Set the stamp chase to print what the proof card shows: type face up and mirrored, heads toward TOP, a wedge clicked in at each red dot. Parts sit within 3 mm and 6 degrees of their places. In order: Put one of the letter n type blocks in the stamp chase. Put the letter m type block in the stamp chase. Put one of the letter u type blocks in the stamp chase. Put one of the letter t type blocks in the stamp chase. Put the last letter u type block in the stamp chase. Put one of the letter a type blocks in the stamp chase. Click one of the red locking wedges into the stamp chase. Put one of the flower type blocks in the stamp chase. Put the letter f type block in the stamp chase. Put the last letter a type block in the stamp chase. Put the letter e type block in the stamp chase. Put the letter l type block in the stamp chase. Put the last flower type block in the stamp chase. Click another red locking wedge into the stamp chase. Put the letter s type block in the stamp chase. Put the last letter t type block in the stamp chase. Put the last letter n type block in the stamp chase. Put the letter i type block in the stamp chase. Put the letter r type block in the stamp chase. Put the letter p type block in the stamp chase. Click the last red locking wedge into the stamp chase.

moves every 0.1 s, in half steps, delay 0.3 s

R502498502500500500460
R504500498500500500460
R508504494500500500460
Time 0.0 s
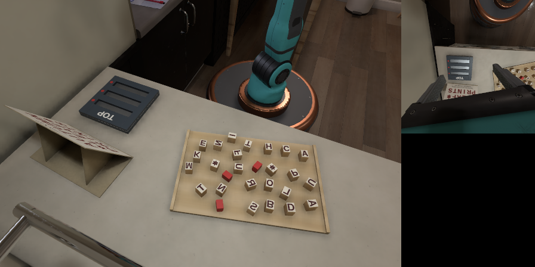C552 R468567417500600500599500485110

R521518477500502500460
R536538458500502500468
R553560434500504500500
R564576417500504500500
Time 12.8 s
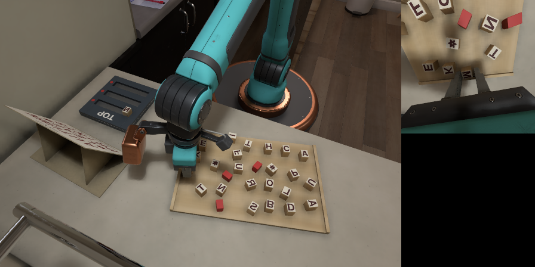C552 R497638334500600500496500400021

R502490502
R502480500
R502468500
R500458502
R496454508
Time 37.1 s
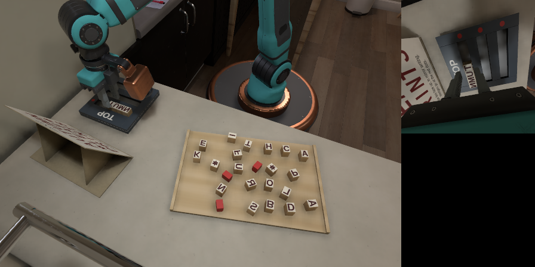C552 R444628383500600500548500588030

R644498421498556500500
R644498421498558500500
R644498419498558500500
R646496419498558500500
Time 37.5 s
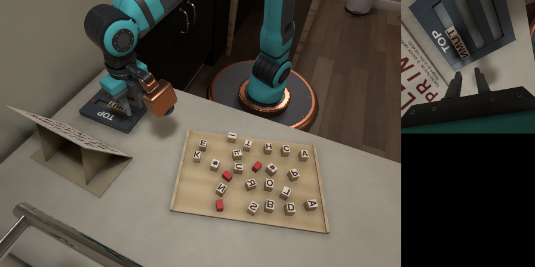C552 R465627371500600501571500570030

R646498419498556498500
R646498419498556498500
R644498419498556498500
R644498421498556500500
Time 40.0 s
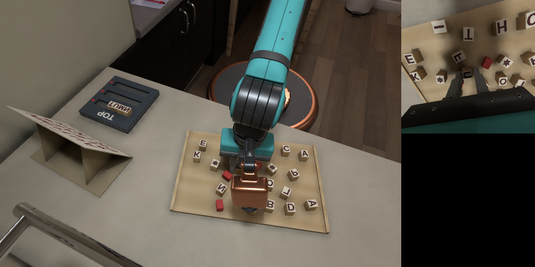C552 R530637333500600500599500486021

R500492502
R500484502
R500470500
R500458502
R494452504498504502500
R483452511500510500500
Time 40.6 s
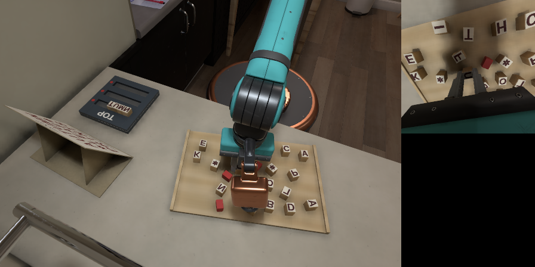C552 R530636333500600501599500486021

R455460528500526500500
R422472546500542500500
R391482565500560500500
R370490576500572502500
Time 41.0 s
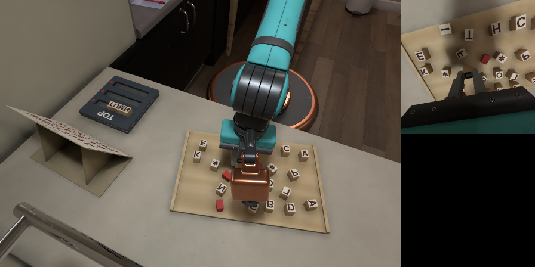C552 R528629334500600500599500483021

R358494581500578502500
R354498585502580502500
R354498587502582502500
R354498587502582502500
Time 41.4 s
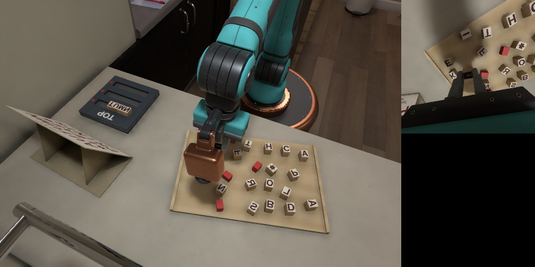C552 R510626345501600500587499450021

R354496585502582502500
R354496585502580502500
R354498585502580502500
R354498585502580502500
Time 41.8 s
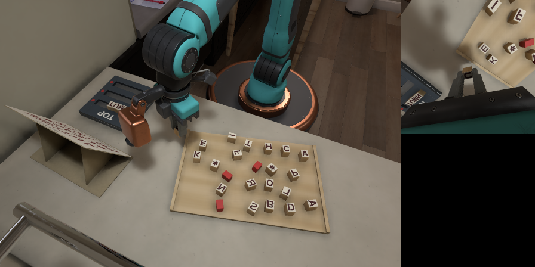C552 R485626359501600500554499416021

R354498585502582502500
R356500585502580502500
R368504578502574502500
R385508569502564502500
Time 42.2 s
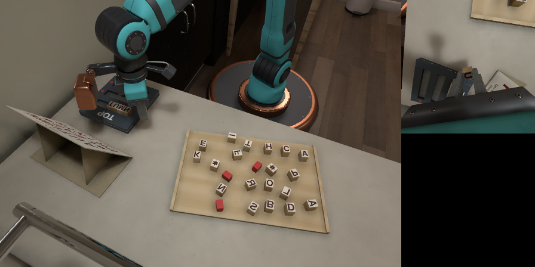C552 R460626373501600500509500400021

R418512550502546502500
R448510532500530502500
R477506515
hold
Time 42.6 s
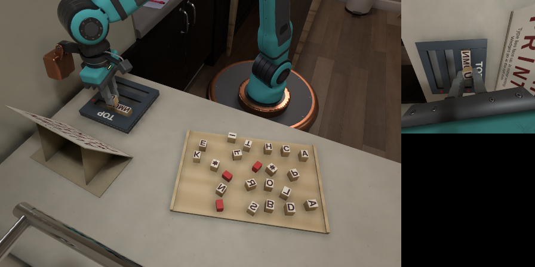C552 R437627387501600500464500407021

hold
hold
R500504502500502500500
R498512504
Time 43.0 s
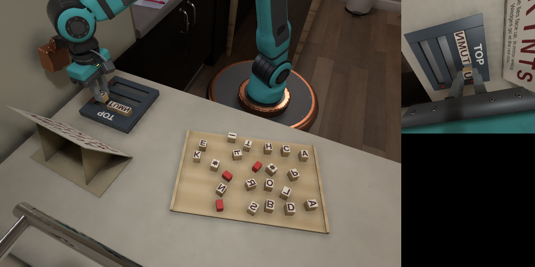C552 R434628389500600500459500409021

R498520504
R500524502
R502524500
R502522500
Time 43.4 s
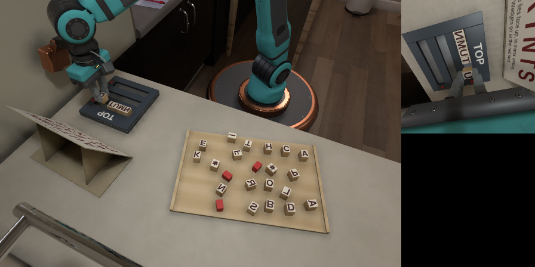C552 R433630389500600500458500409021

R504518500
R506514500
R508508498
R508504498
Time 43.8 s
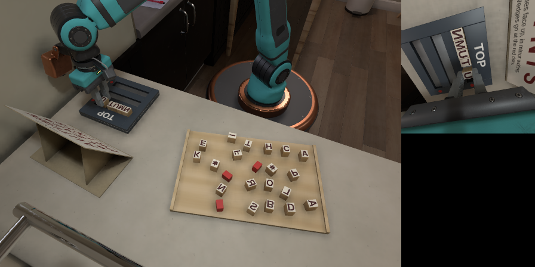C552 R433635389500600500458500409021

hold
R506502500
hold
hold
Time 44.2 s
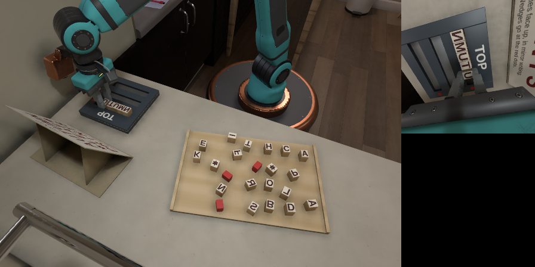C552 R434636388500600500458500409021

hold
R502496502500500500500
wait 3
R502498502500500500515
R502498502500500500509
hold
R502496500
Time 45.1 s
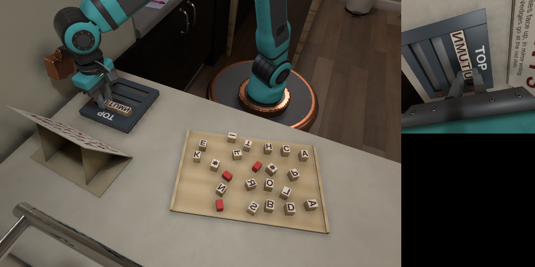C552 R434636388500600500458500409021

hold
R502490500
R502484502
R506470500
R510458498
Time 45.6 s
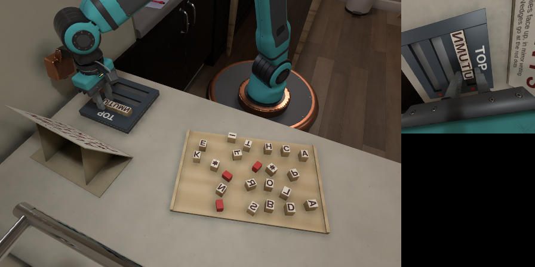C552 R434636388500600500458500409030

R532454492
R561456483500496500500
R597468473500492500500
R628480462500490500500
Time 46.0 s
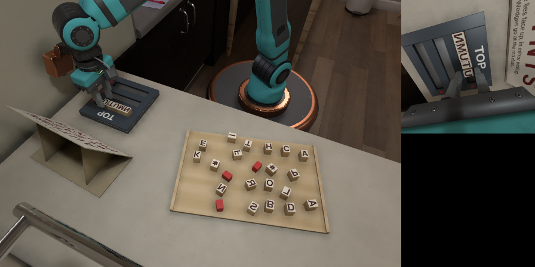C552 R435631388500600500458500409030

R646492457500490500500
R654496453500488500500
R656496453500488500500
R658496453498488500500
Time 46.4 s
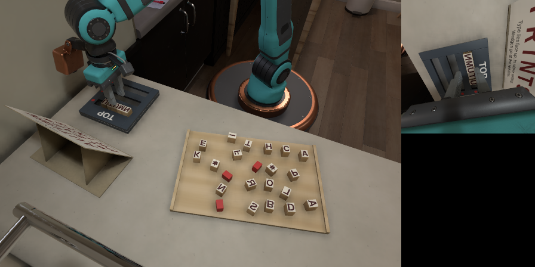C552 R451627383500600500462500408030

R658498453498488498500
R660498454498488498500
R658498453500488498500
R660498454500488498500
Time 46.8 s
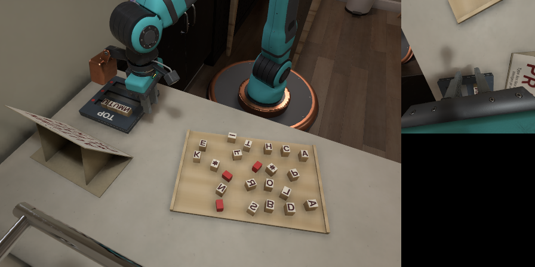C552 R477626374499600500468500405030

R658498451500488498500
R658498451498488498500
R658496451498488498500
R660498454498488498500
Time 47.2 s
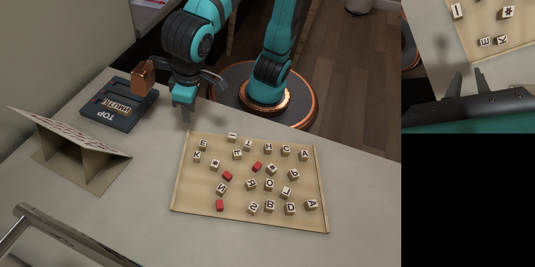C552 R504627366500600501475500403030

R660496452500488498500
R658498451500488498500
R658498451500488498500
R656500451498488498500
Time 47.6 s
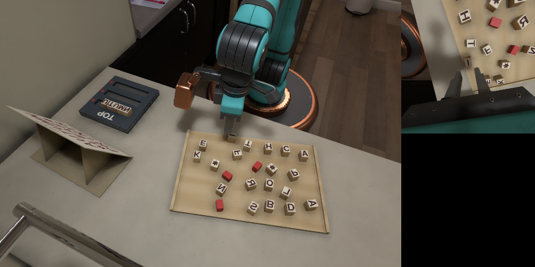C552 R531626358500600500482500402030

R648504455498490498500
R632510460498490498500
R600514471
R563514481500496498500
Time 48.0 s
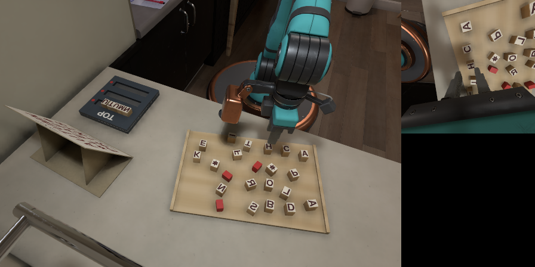C552 R560627349499600500489500401030

R530510491500498498500
R512504497
hold
hold
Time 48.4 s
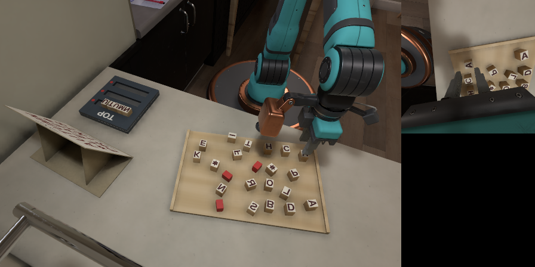C552 R573629344500600500492500400030

hold
R500508500
R502518500500502500500
R502530500
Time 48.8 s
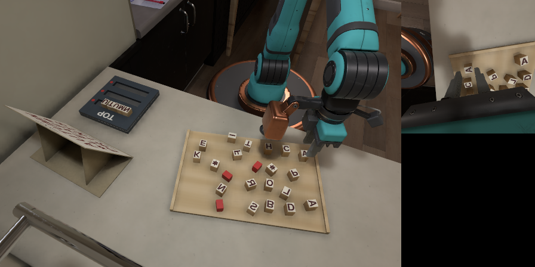C552 R574629344500600500493500400030

R502534500
R502532502
R500522502
R500512502
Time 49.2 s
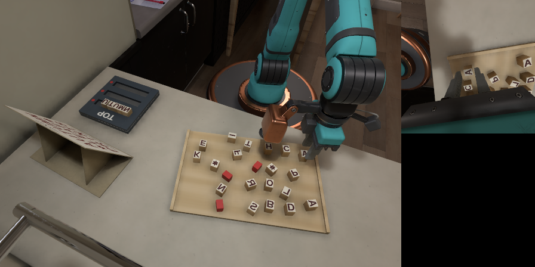C552 R574635344500600500492500400030

R500506502498502500470
hold
R500498502500500500500
hold
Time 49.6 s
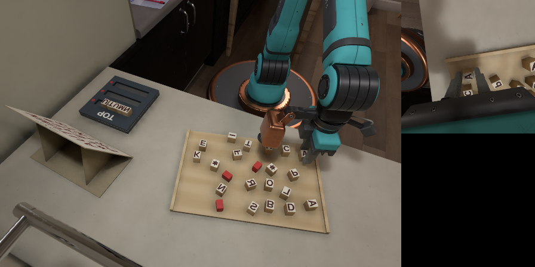C552 R574637344500600500492500400029

hold
R500490502
R500482502
R500470502
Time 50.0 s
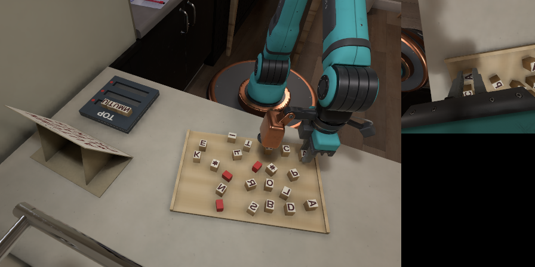C552 R574637344500600500492500400021

R500460502
R492454504500496500500
R480452507500490500500
R449460518500472500500
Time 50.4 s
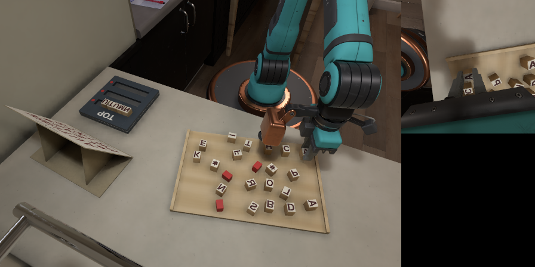C552 R574634344500600500492500400021

R415470528500454500500
R380482540500434500500
R358490547500422500500
R345496551498416502500
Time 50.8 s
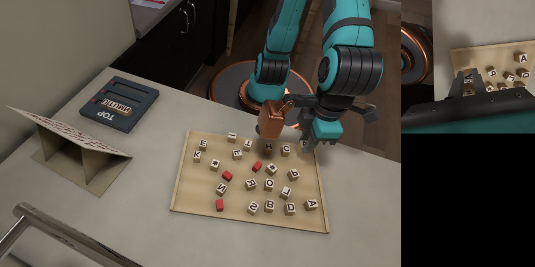C552 R567627346500600500505500400021

R341498553498414502500
R339500552500412502500
R339500554500412502500
R339500552500412502500
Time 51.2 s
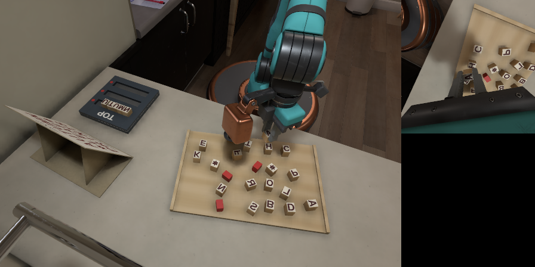C552 R542626354501600500550499414021

R339498554500412502500
R339496552500412504500
R339498554500412502500
R339498552500412502500
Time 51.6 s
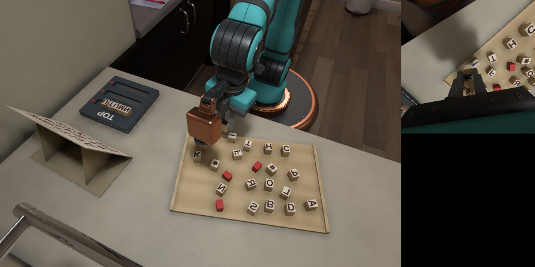C552 R515626363501600500587499450021

R339498552500412502500
R339498552500412502500
R341498555502412502500
R341498555502412502500
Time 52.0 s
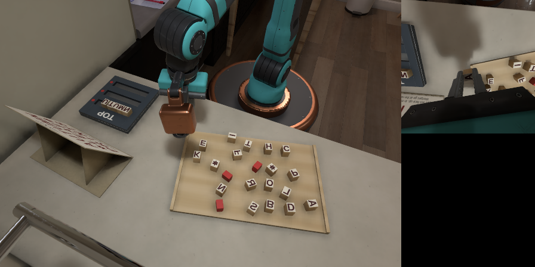C552 R488626371501600500600499500021

R341500553502412502500
R339500552500412502500
R341500551500414502500
R354504549500420502500
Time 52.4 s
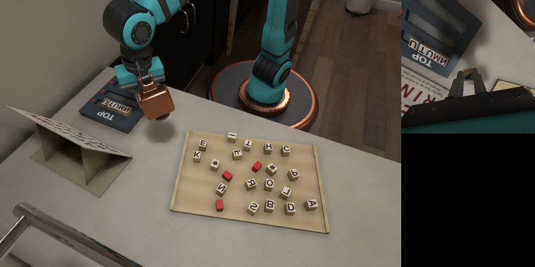C552 R461626380501600500587499549021

R374508542502430502500
R410512532502450502500
R445512519502468502500
R476506509
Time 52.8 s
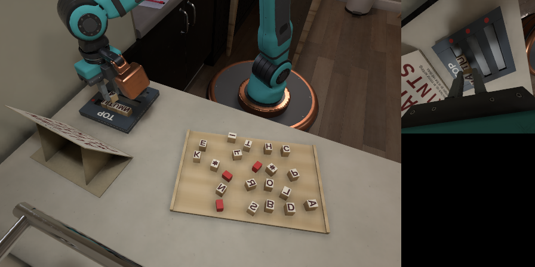C552 R436627389501600499554500584021

hold
hold
hold
R498500502
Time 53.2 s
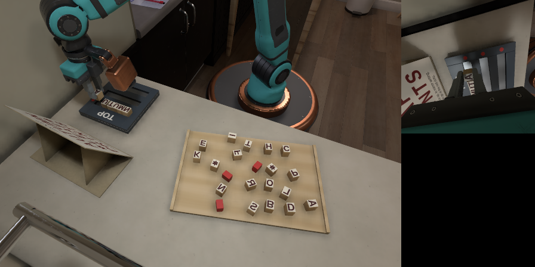C552 R429629391500600500542500591021

R494506502500498500500
R494518502
R498530500
R500532500
R502528500
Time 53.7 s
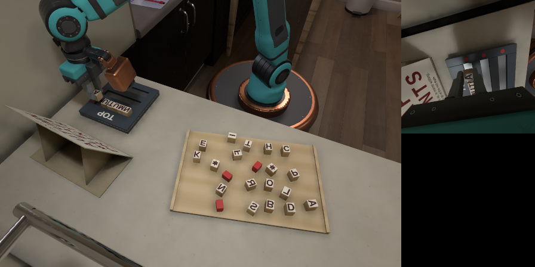C552 R428630391500600500542500591021

R504520500
R506518500
R508518496
R510508494
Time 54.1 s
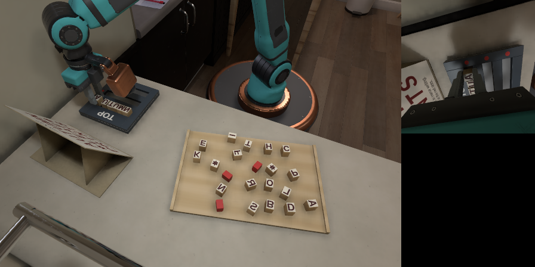C552 R428634391500600500541500591021

R512504495498500500500
R512504495
R510504496
hold
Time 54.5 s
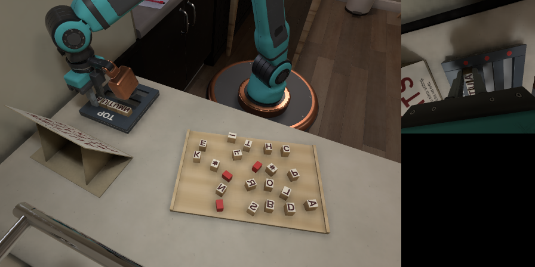C552 R429636391500600501542500591021

hold
hold
hold
R504502498
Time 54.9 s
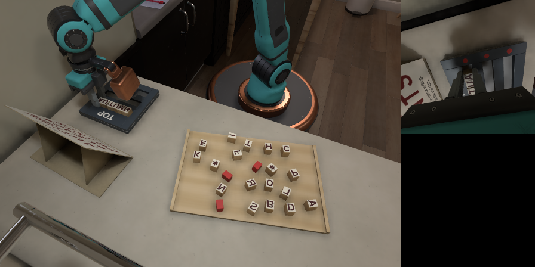C552 R430636390500600500542500591021

R506500498
R506498498
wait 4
R504496498
R506496498
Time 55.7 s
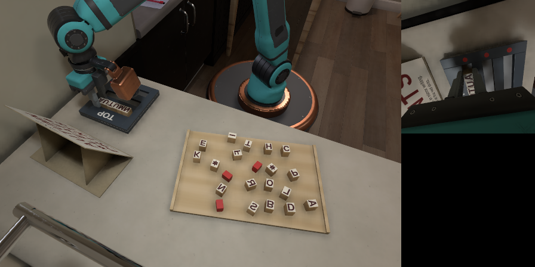C552 R430636390500600500542500591021

hold
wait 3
R502496500500500500514
R502496500500500500509
hold
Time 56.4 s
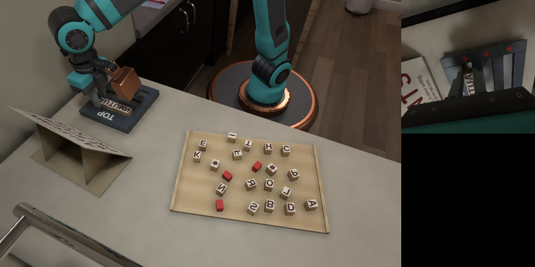C552 R430636390500600500542500591021

hold
R502492502
R502484502
R504472500
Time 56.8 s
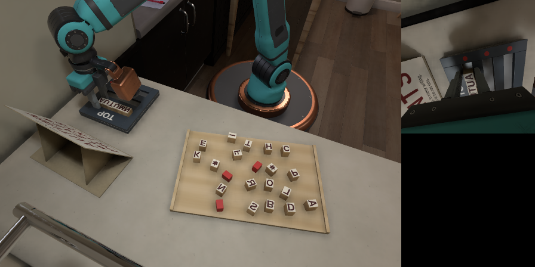C552 R430636390500600500542499591030

R506460500
R522456493
R545458480500504500500
R576468466500506500500
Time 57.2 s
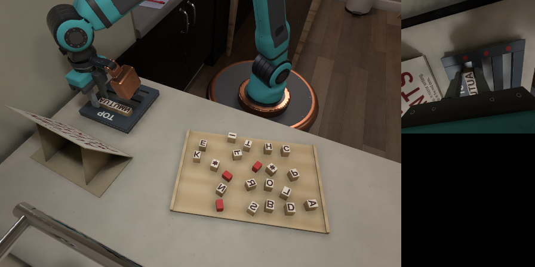C552 R431633390500600500542500591030

R604480451500508500500
R627490444500510500500
R635494438498512500500
R639496437498512500500
